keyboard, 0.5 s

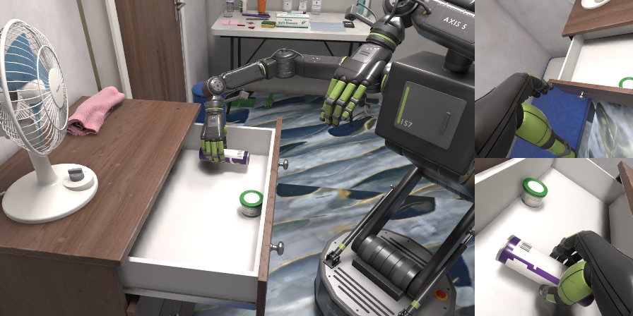R -49 675 990, 16 99 -2, -15 0 -99, 42, tips 16 18 124, 21 75 125, 4 75 125, -13 74 122, -28 73 110. L 228 352 688, 0 100 0, 80 0 60, 96, tips 15 12 123, 21 -106 124, 4 -106 125, -13 -107 122, -28 -104 102. Camera 1445, 0 57 82, 100 0 0

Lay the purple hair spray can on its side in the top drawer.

R> a2 f9 l1 x15
